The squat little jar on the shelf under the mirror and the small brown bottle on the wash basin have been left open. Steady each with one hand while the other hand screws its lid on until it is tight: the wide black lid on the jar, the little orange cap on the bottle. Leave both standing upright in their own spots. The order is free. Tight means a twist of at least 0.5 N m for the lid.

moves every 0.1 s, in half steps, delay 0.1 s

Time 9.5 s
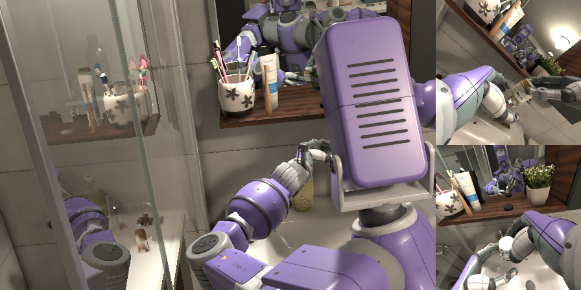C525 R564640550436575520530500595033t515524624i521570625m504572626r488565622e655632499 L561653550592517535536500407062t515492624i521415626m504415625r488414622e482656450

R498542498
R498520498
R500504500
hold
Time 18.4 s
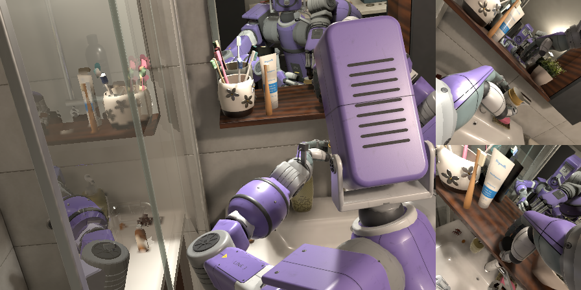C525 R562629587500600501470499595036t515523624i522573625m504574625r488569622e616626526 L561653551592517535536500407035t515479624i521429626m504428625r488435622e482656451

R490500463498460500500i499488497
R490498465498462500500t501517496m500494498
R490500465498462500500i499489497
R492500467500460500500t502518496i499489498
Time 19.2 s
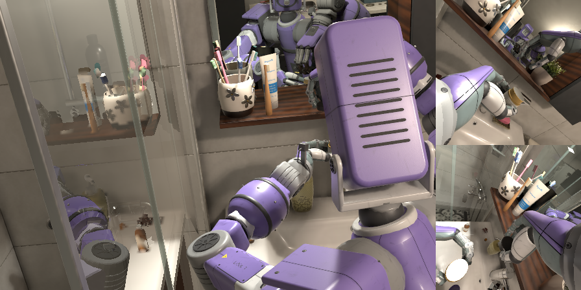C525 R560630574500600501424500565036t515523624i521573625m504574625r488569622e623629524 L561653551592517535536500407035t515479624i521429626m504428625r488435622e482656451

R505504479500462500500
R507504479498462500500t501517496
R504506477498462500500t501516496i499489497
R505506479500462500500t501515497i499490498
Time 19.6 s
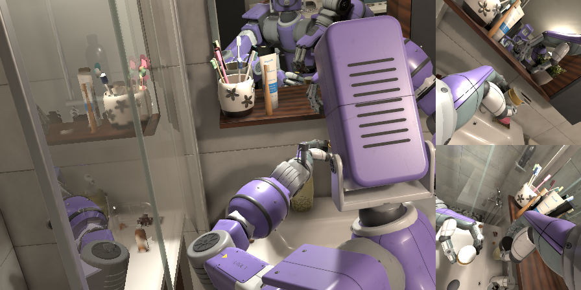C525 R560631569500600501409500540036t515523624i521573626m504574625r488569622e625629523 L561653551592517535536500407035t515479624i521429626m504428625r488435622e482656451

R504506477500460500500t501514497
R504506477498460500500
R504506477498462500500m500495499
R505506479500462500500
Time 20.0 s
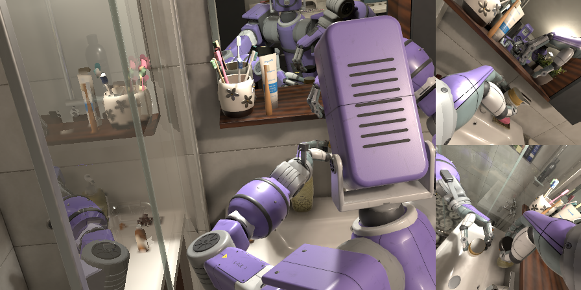C525 R561632564500600501401499513036t515522624i521573625m504574625r488569622e625630523 L561653551592517535536500407035t515479624i521429626m504428625r488435622e482656451

R505506479500460500500
R504506477500460500500
R504506477500462500500
R502508477500464498500
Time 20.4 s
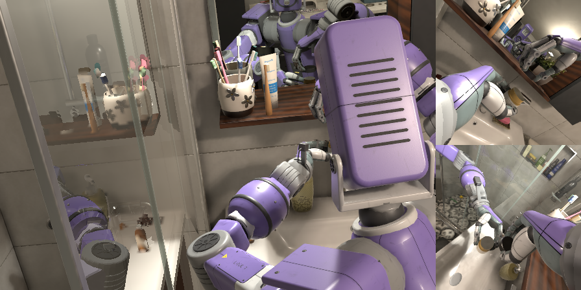C525 R562633560499600501401499488036t515522624i521573625m504574625r488569622e623631524 L561653551592517535536500407035t515479624i521429626m504428625r488435622e482656451

R502514477498466498500
R500520476498468498500
R500522476500470500500
R498522478500472500500e506504497
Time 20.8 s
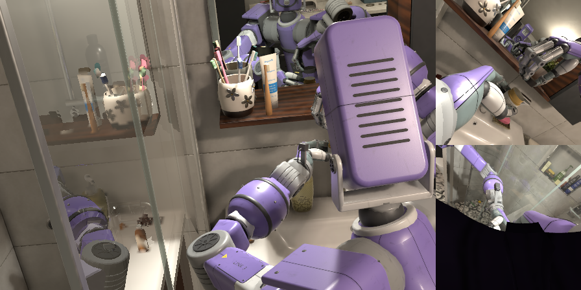C525 R563636555500600500408500461036t515522624i521573625m504574625r488569622e622632524 L561653551592517535536500407035t515479624i521429626m504428625r488435622e482656451

R499518482500476500500
R500512488500484500500
hold
R500502498
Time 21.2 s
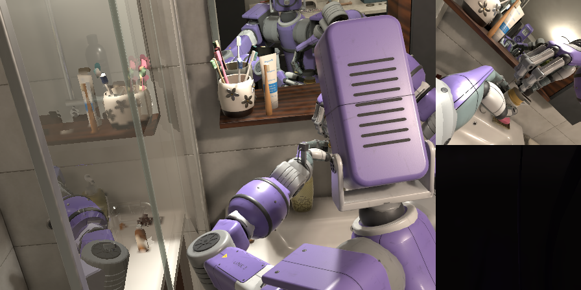C525 R563640551499600501416500446036t515522624i521573625m504574625r488569622e623633524 L561653551592517535536500407035t515479624i521429626m504428625r488435622e482655451

hold
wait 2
R502502500
R504506497
R504510497
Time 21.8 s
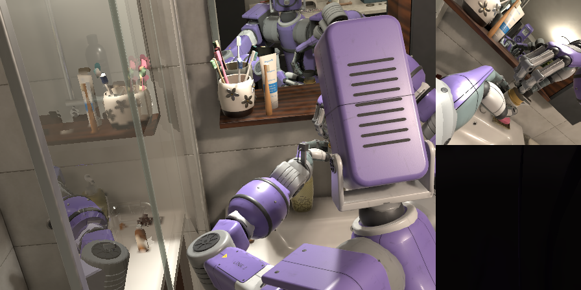C525 R563640551500600500416500446036t515522624i521573625m504574625r488569622e623633524 L561653551592517535536500407035t515479624i521429626m504428625r488435622e482655451

R502510498
R502510500
R502508500
R500506500
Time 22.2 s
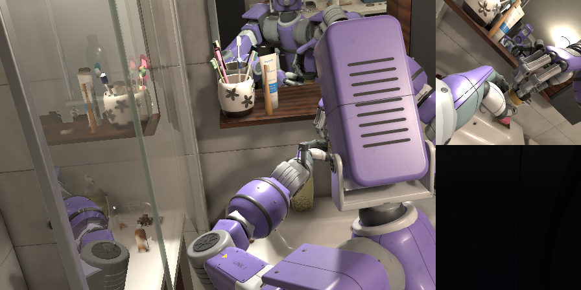C525 R563642550499600500416500446036t515522624i521573625m504574625r488569622e624634523 L561653551592517535536500407035t515479624i521429626m504428625r488435622e482655451

R500504500
R500504500
R500504500
hold
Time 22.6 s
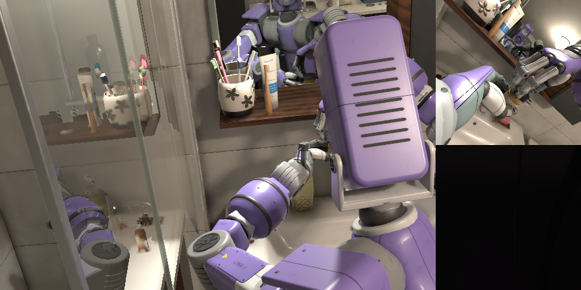C525 R563643550500600500416500446036t515522624i521573625m504574625r488569622e625634523 L561653551592517535536500407035t515479624i521429626m504428625r488435622e482655451

R500504500
hold
R500504500
R500504500
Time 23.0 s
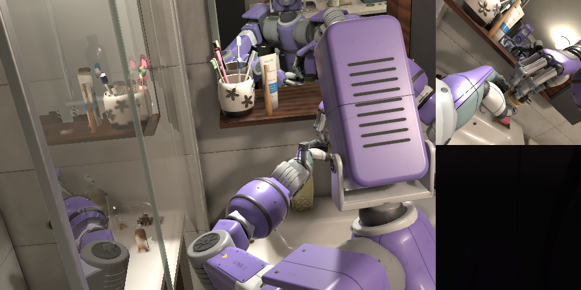C525 R563644550500600500416500446036t515522624i521573625m504574625r488569622e625634523 L561653551592517535536500407035t515479624i521429626m504428625r488435622e482655451

R500504500
R500504500
R500504500
R500504500
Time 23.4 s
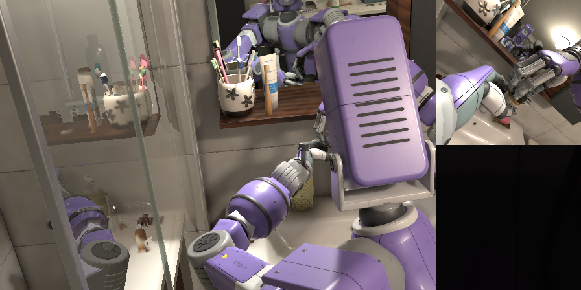C525 R563645550499600500416500446036t515522624i521573625m504574625r488569622e626634523 L561653551592517535536500407035t515479624i521429626m504428625r488435622e482655451

R500504500
R500504500t502513497m500494498
hold
Rt502515497
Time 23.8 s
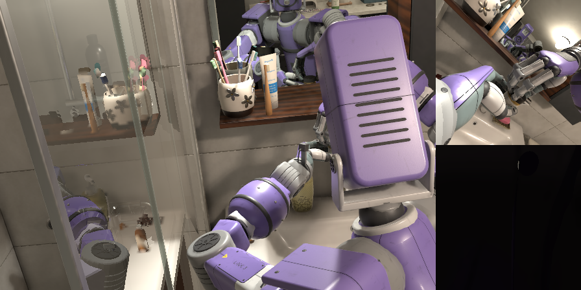C525 R563645550499600500416500446036t515522624i521573625m504574625r488569622e626635523 L561653551592517535536500407035t515479624i521429626m504428625r488435622e482656451

R502502500t502518496i500488497m501494498
R500500500t502522494i500486497m501493498 L500500500
hold
R500500500i499487497
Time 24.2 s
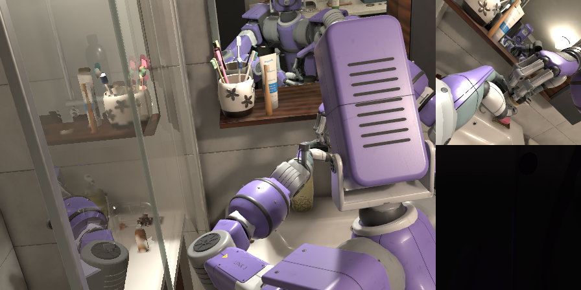C525 R563645550499600500416500446036t515522624i522572625m504574624r488569622e626635523 L561653551592517535536500407035t515479624i521429626m504428625r488435622e482656451

Rm500492498
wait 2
R500500500500520500500t501515497i499490498m501494499
R500500498500542500500
R500500498500562500500t502516497
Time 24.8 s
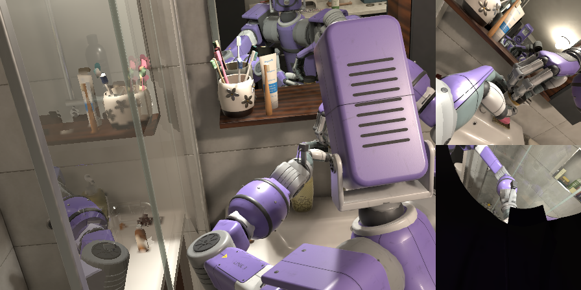C525 R563645550499600500411500453036t515522624i522572625m504574625r488569622e627635522 L561653551592517535536500407035t515479624i521429626m504428625r488435622e482656451

R498500498500578500500t502518496i499489498m500493498
R496500499500588500500t503520495i499488497
R496500499500592500500
R496502501500592502500
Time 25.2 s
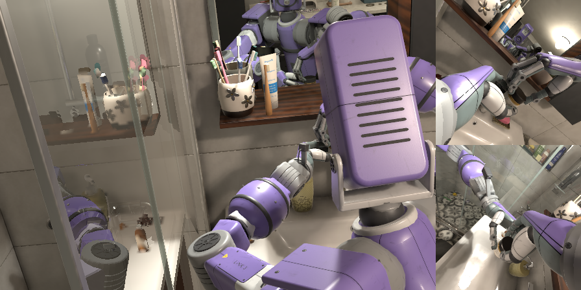C525 R563646550500600500400500508036t515522624i521572625m504574625r488569622e638633515 L561653551592517535536500407035t515479624i521429626m504428626r488435622e482656451

R496500501500592502500
R496500503500594502500
R494500503500594500500
R494502503500592500500 Lt503463487i500525492m500514495
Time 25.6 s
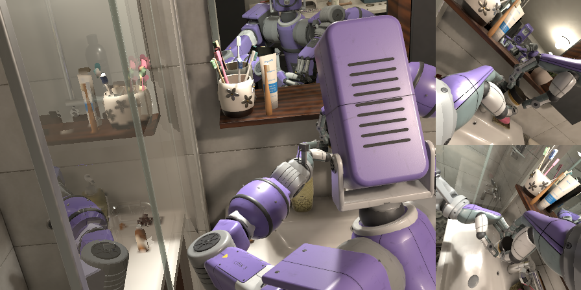C525 R562646550500600500426500567036t515522624i521572625m504574625r488569622e643632512 L561653551592517535536500407035t516478624i521428626m504428625r488435622e482656451

R496502503500592500500e457504536
R497500505500588500500
R497500505500580500500
R496502503500564500500
